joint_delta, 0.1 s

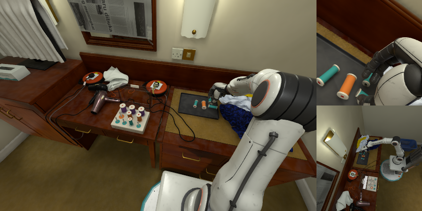R joints 14 25 102 -129 -25 134, 724 -76 110, 4 10 -99, 100 4 4, 36, tips 21 38 177, 34 95 178, 9 95 178, -14 57 93, -30 56 85. Torso joints 434. Base. Head 13 48. Camera 19 173 747, 65 15 -74, 22 -98 0

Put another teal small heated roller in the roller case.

R515548447393508630501t500499500i500500500m500501500l500500500 B500500500
